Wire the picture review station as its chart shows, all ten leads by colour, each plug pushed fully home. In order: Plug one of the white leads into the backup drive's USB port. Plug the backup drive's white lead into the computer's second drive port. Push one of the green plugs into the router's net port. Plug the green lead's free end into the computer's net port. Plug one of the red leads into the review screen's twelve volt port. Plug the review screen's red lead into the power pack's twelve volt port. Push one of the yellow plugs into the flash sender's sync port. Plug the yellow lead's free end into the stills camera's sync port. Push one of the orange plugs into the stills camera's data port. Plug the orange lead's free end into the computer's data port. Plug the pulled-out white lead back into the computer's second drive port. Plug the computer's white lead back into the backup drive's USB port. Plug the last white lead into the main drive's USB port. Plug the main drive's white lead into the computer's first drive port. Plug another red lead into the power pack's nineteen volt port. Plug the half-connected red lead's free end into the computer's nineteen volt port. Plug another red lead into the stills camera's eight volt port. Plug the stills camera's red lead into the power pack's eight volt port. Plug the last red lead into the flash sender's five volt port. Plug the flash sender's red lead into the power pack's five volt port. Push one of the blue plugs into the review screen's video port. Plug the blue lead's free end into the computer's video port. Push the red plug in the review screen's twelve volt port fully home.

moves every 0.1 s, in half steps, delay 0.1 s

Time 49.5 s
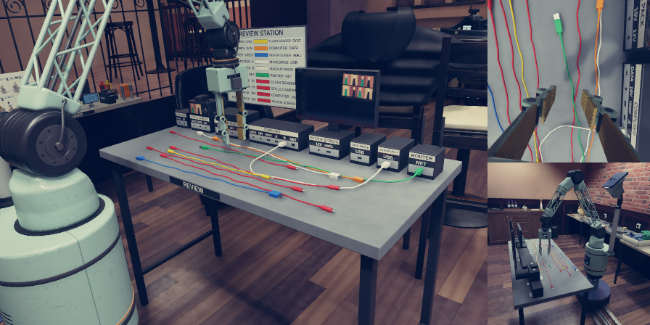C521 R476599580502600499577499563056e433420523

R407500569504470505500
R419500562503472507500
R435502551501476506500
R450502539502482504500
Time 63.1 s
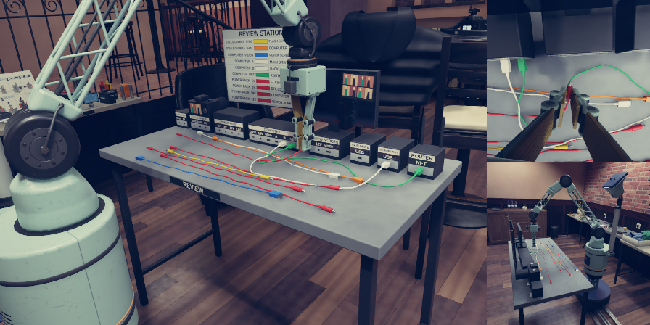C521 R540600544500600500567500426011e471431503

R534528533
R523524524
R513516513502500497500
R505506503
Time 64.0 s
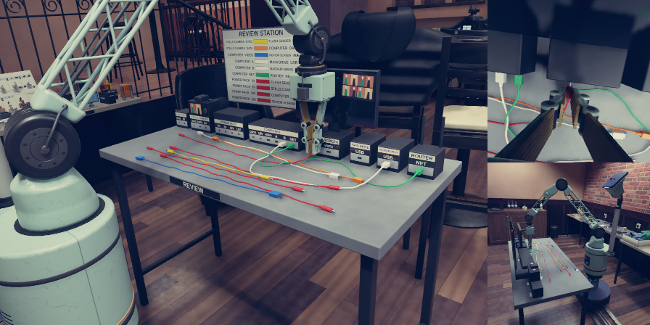C521 R547606550500600500573500431011e476437507

R506500509500498500500
R510500511
R510500511
R510500511
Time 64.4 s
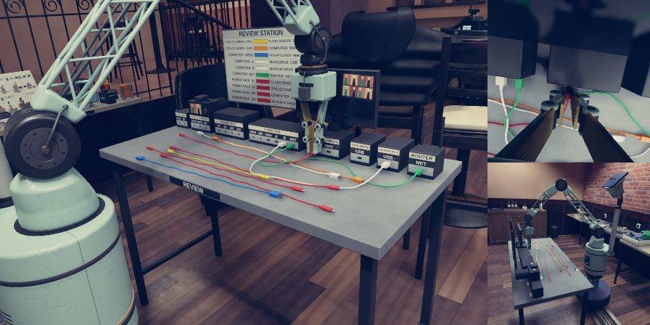C521 R548606552499600499573500432011e477438509

R513500513
R515496514
R515496514
R511496512
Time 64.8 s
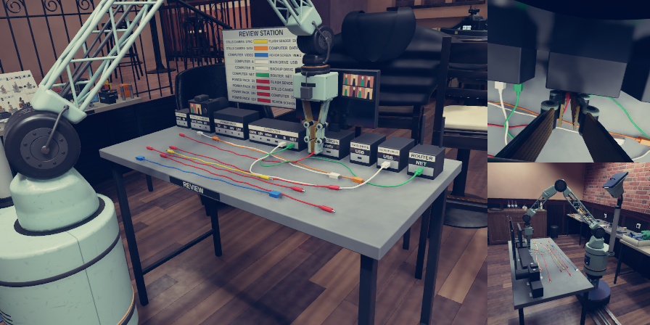C521 R549607554498600499573500432011e479440510

hold
hold
R503496502
R498496496
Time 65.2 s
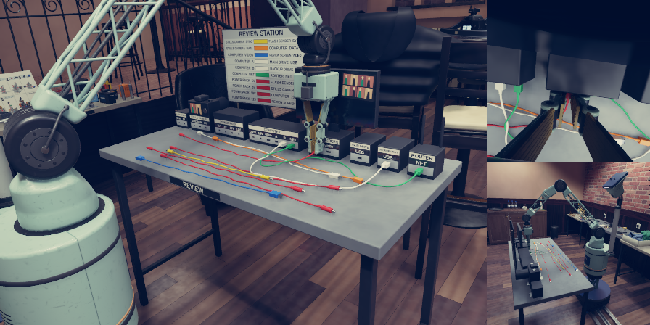C521 R549607554499600499573500432011e478440510

hold
R497496498
hold
hold
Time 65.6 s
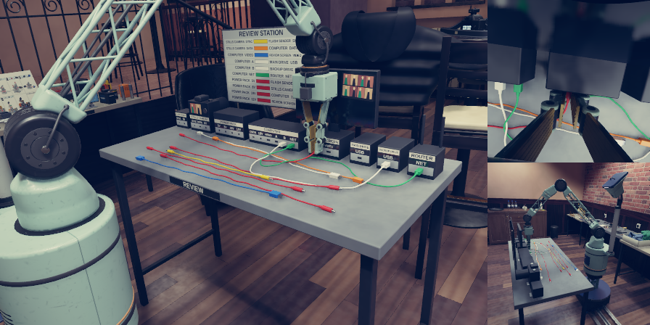C521 R549607553500600500573500432011e478439509

R497496498500500500514
R498496496499500502508
hold
hold
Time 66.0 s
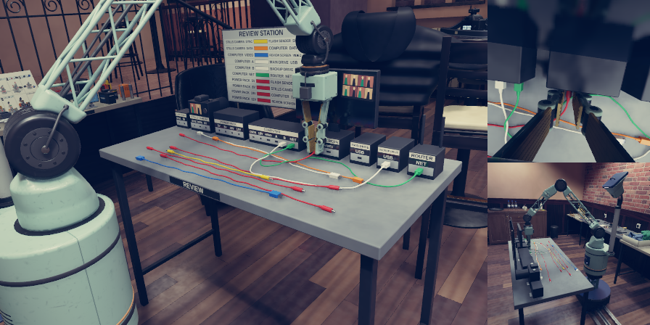C521 R549606553500600500573500432025e478439509

R500494500
R498482499
R482470496
R454462490
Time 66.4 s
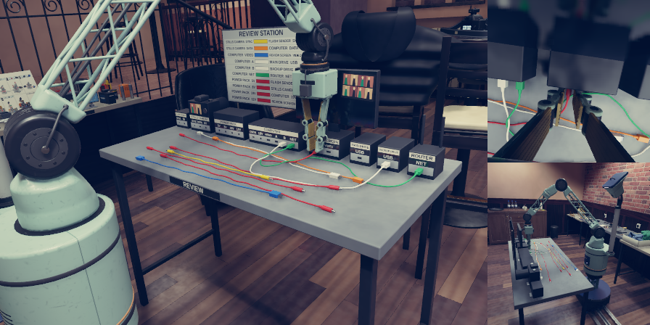C521 R548603553500600500573500432019e475436508

R424470497500496500537
R402484517500486500500
R392498544499478502500
R396500565499470502500
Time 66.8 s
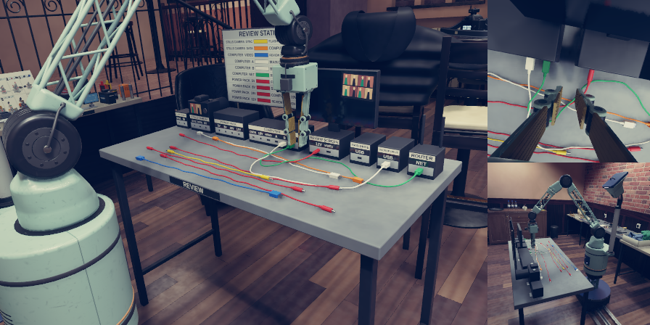C521 R528599556501600500579500439043e462427508

R405502577499466502500
R407502581500466504500
R406502583500464504500
R406500583500464504500
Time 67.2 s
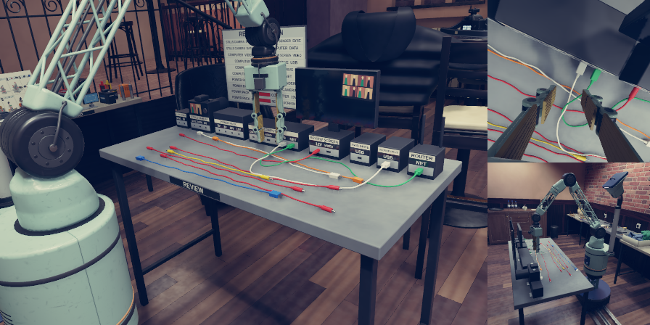C521 R508599573501600499592499461056e451426518

R406500583502464504500
R406502583502466504500
R404500582502466504500
R406502583502464504500
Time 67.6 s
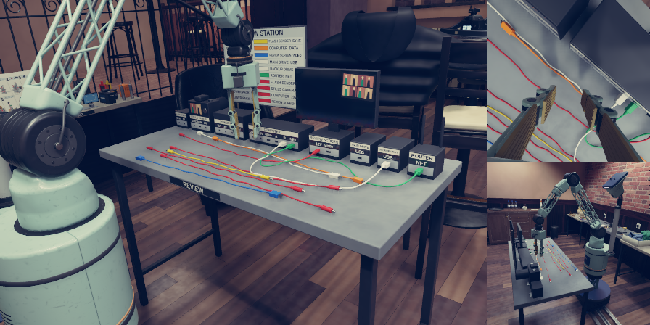C521 R487599591501600499599498487056e440426528

R406500583502464504500
R406502583502466504500
R406502583502466504500
R406502583502464504500
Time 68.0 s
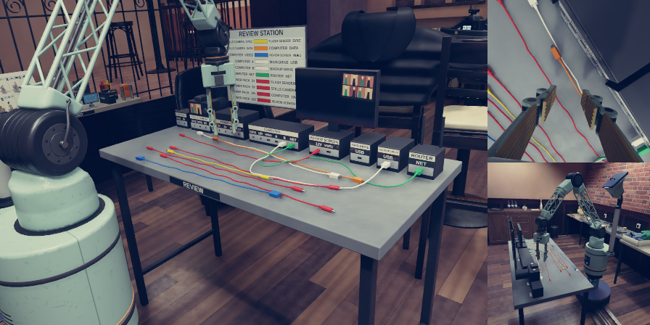C521 R467599608501600499599499513056e428428538

R406502583502464504500
R406500583502466504500
R408500584504466505500
R406502583502466504500
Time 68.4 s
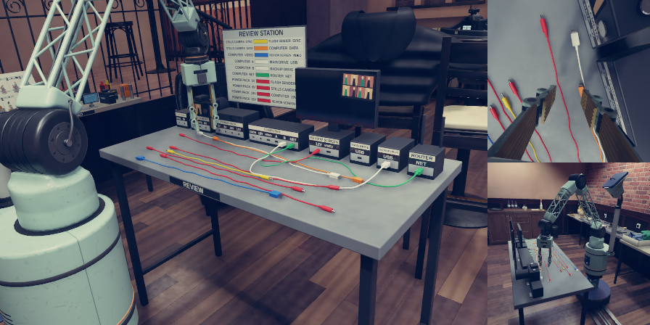C521 R446599626501600499592500539056e417431548

R412502577503466502500
R419502569503470502500
R432502559502474504500
R446502549502480504500
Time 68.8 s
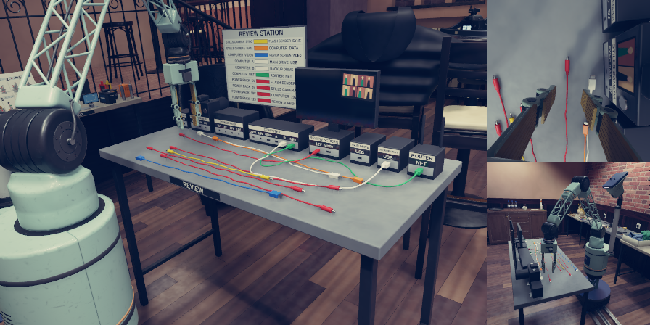C521 R429599641501600498581500559056e407436556

R462500535502486504500
R476500523503490502500
R488502511
hold
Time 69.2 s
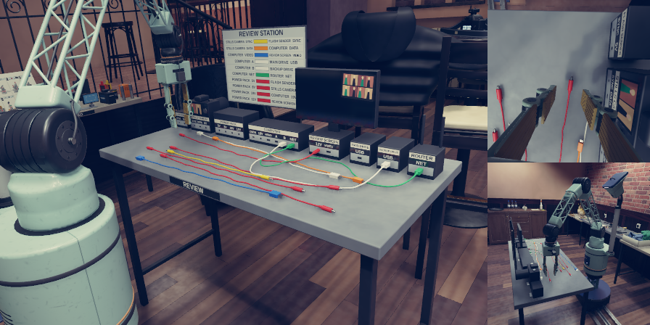C521 R422599646501600499576500565056e404438559

hold
hold
hold
R501514503502500501465
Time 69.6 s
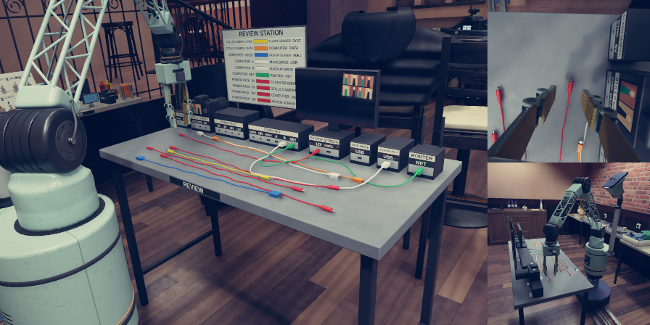C521 R423599646500600500576500565056e404437559

R502530504
R502546504
R501548503500502500500
R501540503
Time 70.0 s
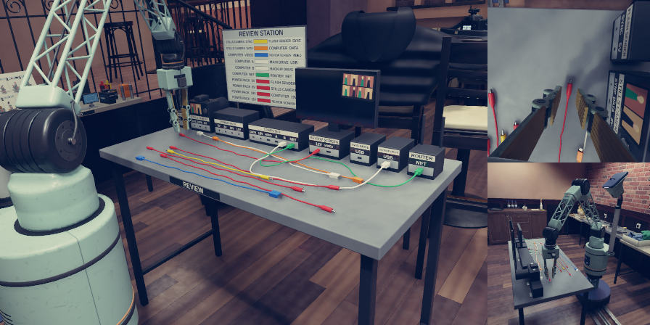C521 R423608647500600500576500564021e406442563

R500526500
R498512499
hold
R500500500
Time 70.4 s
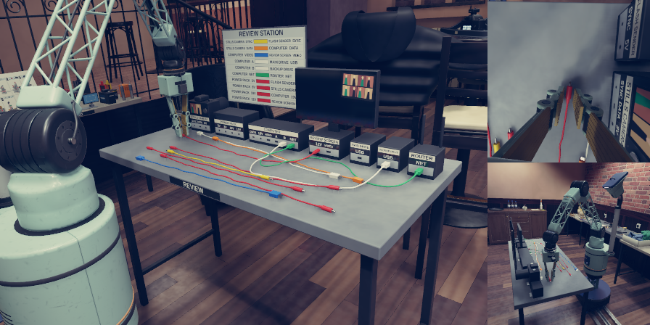C521 R423611647500600500577500564021e406444565

R500498500500500500479
R500500500
hold
hold
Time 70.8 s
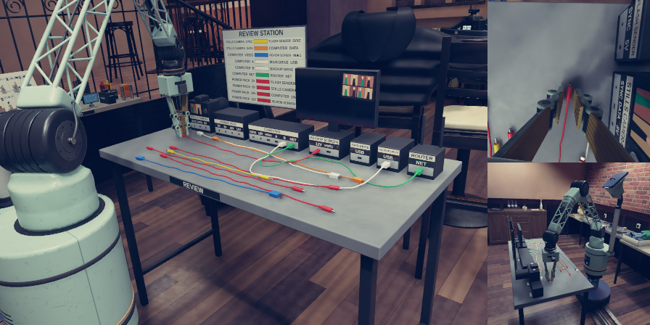C521 R423611647500600500577500564012e406444565

hold
hold
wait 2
R500488500
R501472498
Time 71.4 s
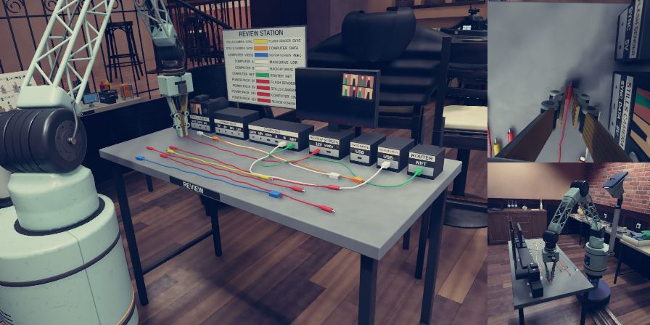C521 R423611647500600500577500564011e406443564

R509448494500506500500
R518438486500518500500
R538452465499538502500
R559480452499558502500
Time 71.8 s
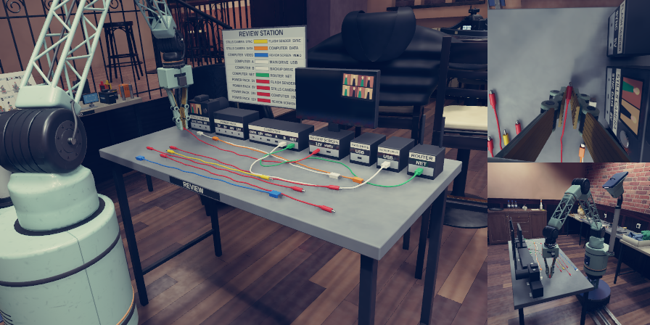C521 R426600645500600501583499556011e407436557

R570498445499566502500
R569502442497568501500
R570500440496568500500
R569502442497568498500
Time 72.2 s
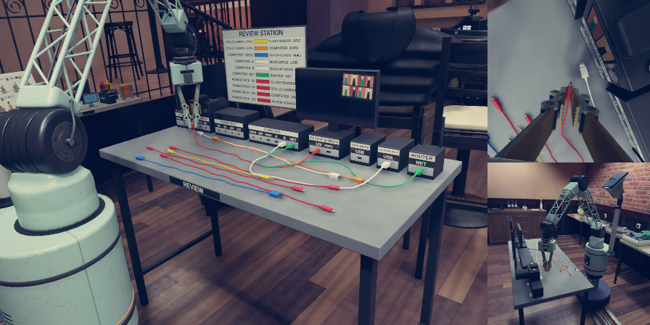C521 R440599633499600501600501510011e416432550

R569502442497566498500
R568502444498566499500
R571502443498566499500
R573504447497562498500
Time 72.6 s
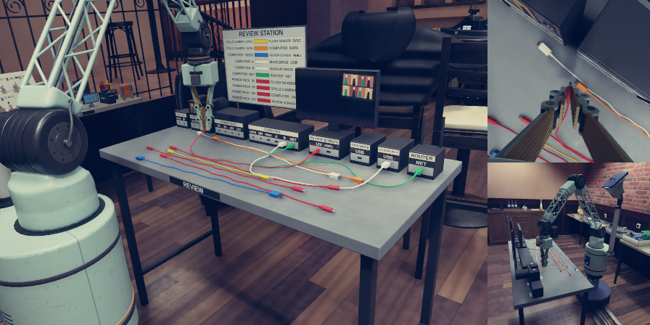C521 R456600620498600501591502459011e425430543

R577514461497548498500
R578524478497532498500
R569528496497516498500
R553526505
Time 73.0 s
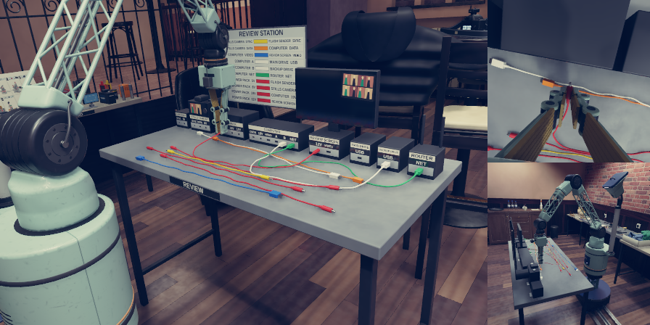C521 R472603613498600500573502432011e435433542

R532520509
R515516510
hold
R501502503
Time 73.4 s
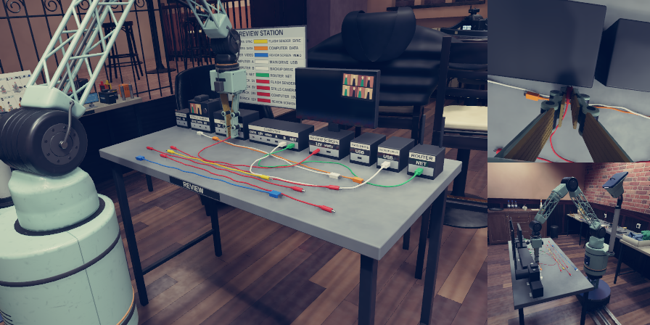C521 R478607614499600500573500431011e438437545

hold
hold
R502500504
R507498507
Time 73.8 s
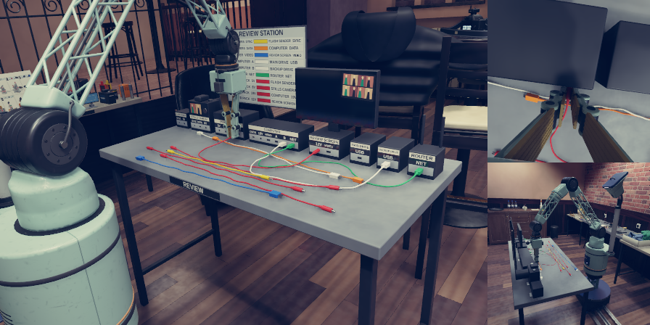C521 R478607614500600500573500432011e438436545

R511498509
R510500511
R510500511
R510500511
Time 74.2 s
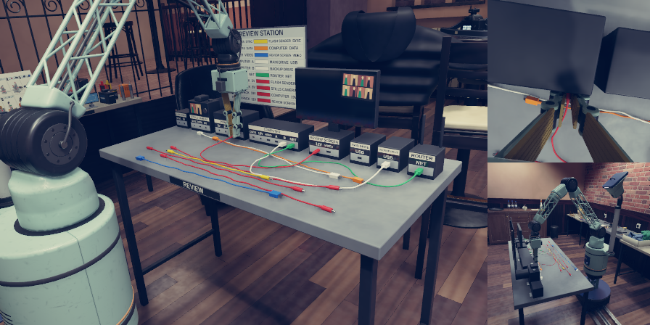C521 R480607616499600499573500432011e439438546

R513500513
R514500516504500498500
hold
hold
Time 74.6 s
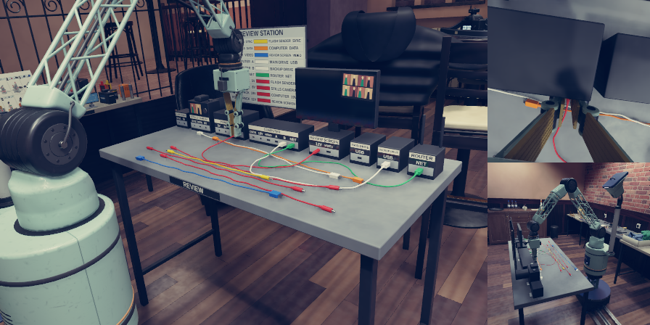C521 R481607617499600499573500432011e440439547

R502500504
R498500499
R498500496
hold
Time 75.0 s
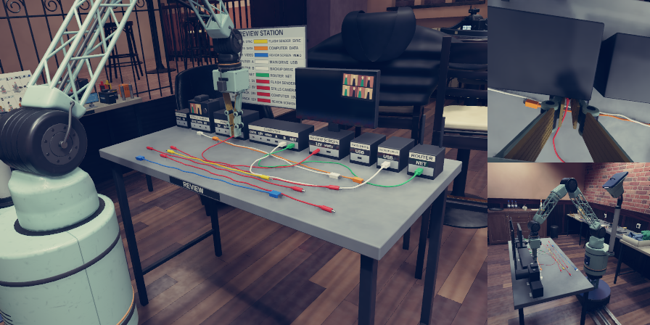C521 R481607617500600501573500432011e439437545

hold
R498500496497500501515
R498500496500500500508
hold
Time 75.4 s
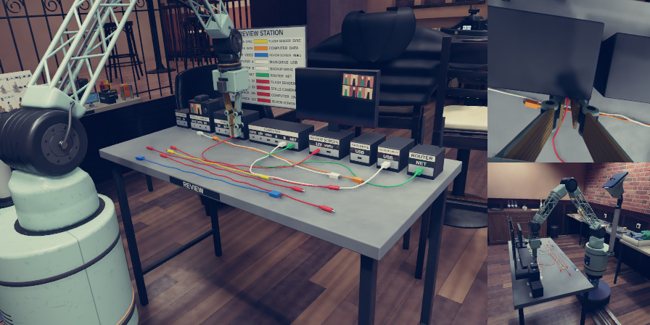C521 R481607617500600500573500432011e439438546

hold
hold
hold
R500492500
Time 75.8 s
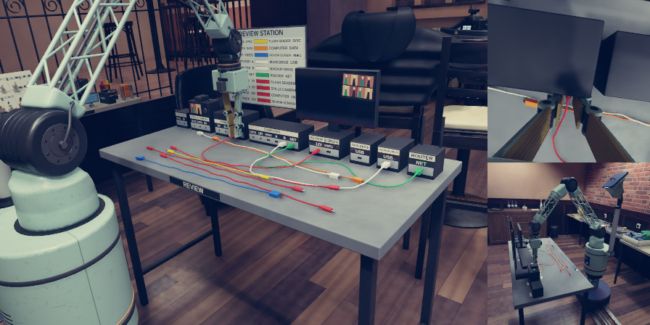C521 R481607617500600501573501432019e439437545

R498480499
R483468494
R453462485
R422468475498486499537
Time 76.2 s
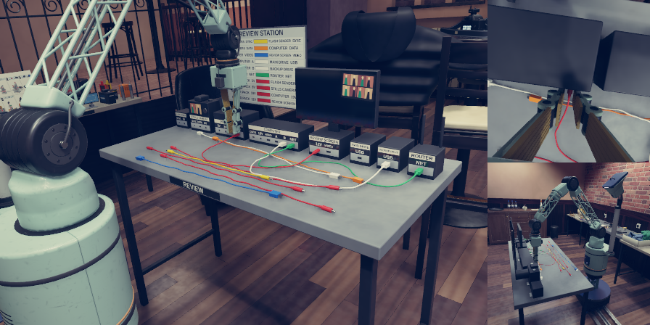C521 R476601615500600501573501432019e435433542

R399484465498462499500
R397498464499442502500
R407500463499428502500
R414502465496420502500
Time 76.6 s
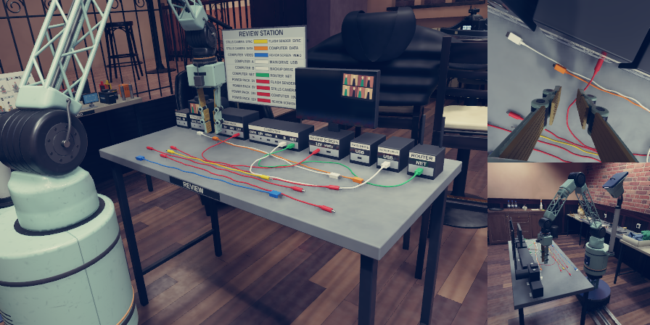C521 R455599608501600502594499465049e422424537

R417502467496418502500
R419502468498420503500
R420500466498420503500
R423500468498424503500
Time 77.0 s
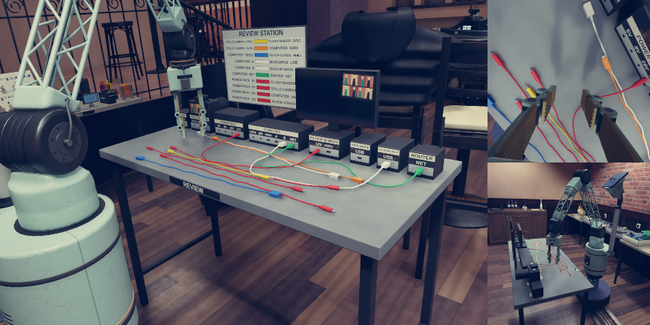C521 R437599600501600501597498526056e412420533

R428502472498430503500
R438502475498440503500
R452502479498452503500
R466500486498464503500
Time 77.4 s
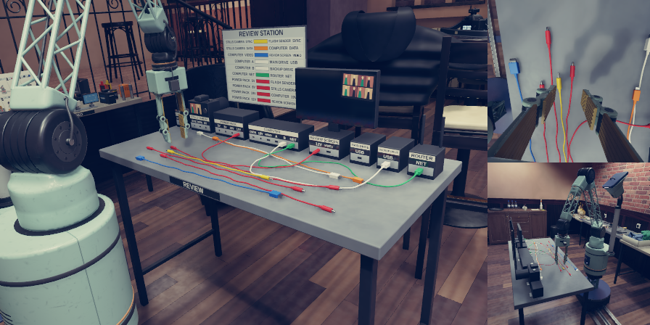C521 R424599595501600501575499566056e405417530

R479500492498478503500
R488500497499488502500
hold
R500500500
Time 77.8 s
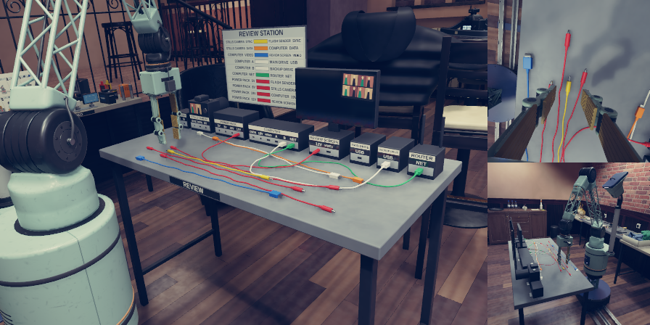C521 R420599593501600501566499575056e403416530

hold
hold
R500514500499500502463
R497530501
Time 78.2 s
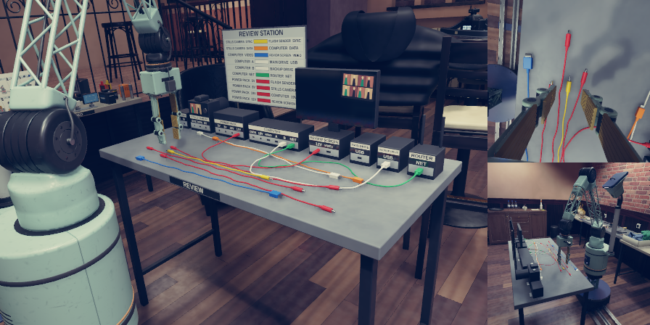C521 R420600593500600500567500575056e404417531

R499542502
R498546499
R500538500
R498524499
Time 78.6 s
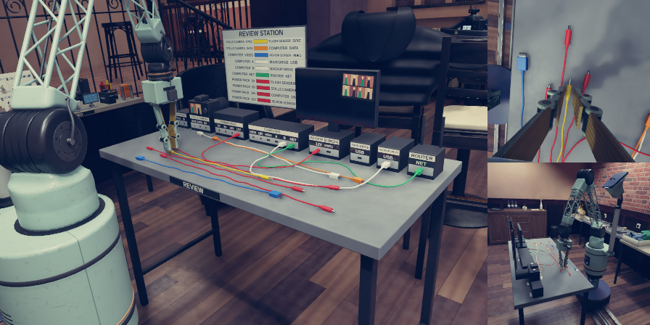C521 R420610594499600499567501575019e406422538

R500510500
R500504500
hold
hold
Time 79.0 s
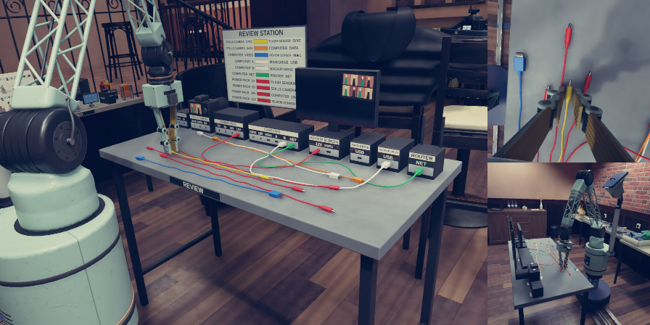C521 R420611594499600500567500575019e406422539

hold
R500500500500498500481
hold
R500500500500500500500
